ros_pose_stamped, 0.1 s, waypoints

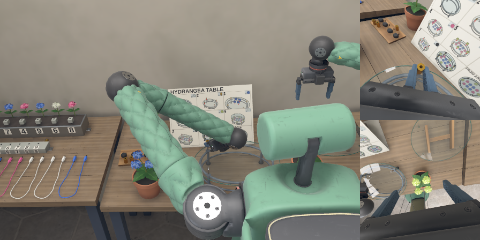R 631 -216 381, 0 0 -100, 0 -100 0, 110. L 661 207 135, 61 51 -60, 64 -77 1, 16. Camera -555 257 1168, 80 5 -59, 1 -100 -7
right_pose: {position: {x: 0.6315, y: -0.2156, z: 0.3813}, orientation: {x: 1.000, y: 0.000, z: -0.001, w: 0.000}}
right_gripper: {position: 0.1100}
left_pose: {position: {x: 0.6606, y: 0.2069, z: 0.1348}, orientation: {x: -0.841, y: -0.307, z: -0.419, w: 0.149}}
left_gripper: {position: 0.0158}

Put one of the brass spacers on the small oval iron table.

right_pose: {position: {x: 0.6314, y: -0.2151, z: 0.3816}, orientation: {x: 1.000, y: 0.000, z: 0.000, w: 0.001}}
left_pose: {position: {x: 0.6606, y: 0.2068, z: 0.1328}, orientation: {x: -0.844, y: -0.307, z: -0.415, w: 0.147}}
left_gripper: {position: 0.0000}
